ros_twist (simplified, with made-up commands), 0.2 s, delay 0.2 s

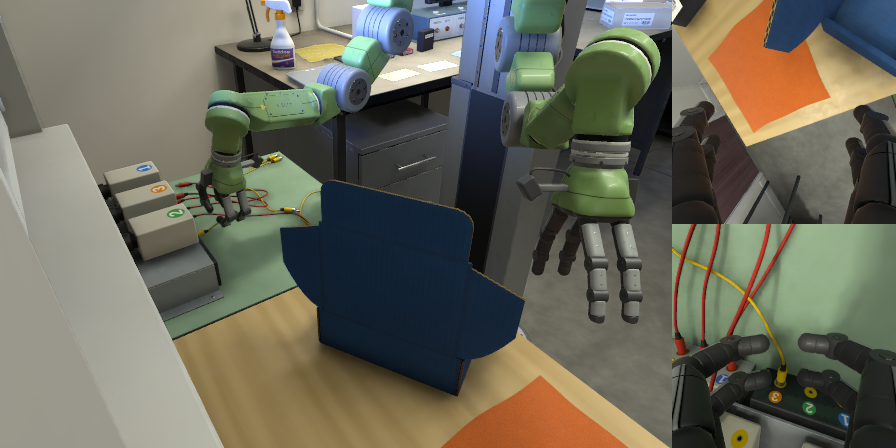R 581 -154 52, 12 -23 -97, -18 95 -25, 23, tips 18 -19 131, 18 20 130, -18 19 130, -18 -20 130. L 350 519 220, 22 26 -94, -48 -81 -34, 126, tips 18 74 147, 18 -74 147, -18 -74 147, -18 74 147. Base. Camera 838 743 619, -44 -71 -55, -84 54 -2

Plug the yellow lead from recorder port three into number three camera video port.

right_twist: {linear: {x: -0.091, y: -0.013, z: 0.019}, angular: {x: -0.32, y: -0.14, z: 1.52}}
right_gripper: {position: 0.023}
right_thumb: {thumb_x: 0.000, thumb_y: 0.000, thumb_z: 0.000}
right_index: {index_x: 0.000, index_y: 0.000, index_z: 0.000}
right_middle: {middle_x: 0.000, middle_y: 0.000, middle_z: 0.000}
right_ring: {ring_x: 0.000, ring_y: 0.000, ring_z: 0.000}
left_twist: {linear: {x: 0.002, y: 0.000, z: -0.001}, angular: {x: 0.00, y: 0.00, z: 0.00}}
left_gripper: {position: 0.126}
left_thumb: {thumb_x: 0.000, thumb_y: 0.000, thumb_z: 0.000}
left_index: {index_x: 0.000, index_y: 0.000, index_z: 0.000}
left_middle: {middle_x: 0.000, middle_y: 0.000, middle_z: 0.000}
left_ring: {ring_x: 0.000, ring_y: 0.000, ring_z: 0.000}
cmd_vel: {linear: {x: 0.000, y: 0.000}, angular: {z: 0.00}}
